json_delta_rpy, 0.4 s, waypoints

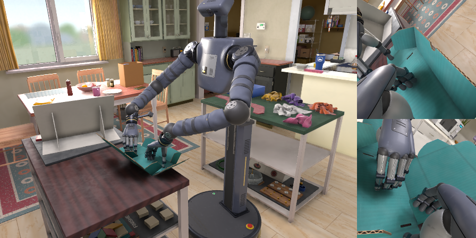R 546 -38 865, 7 16 -98, 40 90 18, 50, tips 15 14 124, 21 79 125, 4 79 125, -13 80 122, -27 82 109. L 472 85 836, 15 1 -99, -15 99 -1, 81, tips 14 4 124, 19 -95 125, 4 -90 125, -12 -92 121, -27 -94 107. Base. Camera 902 1135 1468, -44 -83 -34, -88 47 -2

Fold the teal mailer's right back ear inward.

{"right": {"position": {"x": -18.3, "y": -33.6, "z": 4.6}, "rotation": {"roll": -0.3, "pitch": 0.3, "yaw": -3.6}, "thumb": {"thumb_x": 0.0, "thumb_y": -0.6, "thumb_z": 0.1}, "index": {"index_x": 0.0, "index_y": 0.3, "index_z": 0.0}, "middle": {"middle_x": 0.0, "middle_y": 0.7, "middle_z": 0.5}, "ring": {"ring_x": 0.0, "ring_y": 0.3, "ring_z": 0.0}}, "left": {"position": {"x": -3.6, "y": 1.2, "z": -13.2}, "rotation": {"roll": -0.5, "pitch": 0.1, "yaw": 0.3}, "grip": 0.69, "thumb": {"thumb_x": 1.9, "thumb_y": -9.8, "thumb_z": 1.0}, "index": {"index_x": 1.8, "index_y": 4.9, "index_z": 1.0}, "middle": {"middle_x": 0.0, "middle_y": -0.2, "middle_z": 0.0}, "ring": {"ring_x": 0.0, "ring_y": -0.2, "ring_z": 0.0}, "little": {"little_x": 0.1, "little_y": -0.2, "little_z": 0.0}}}
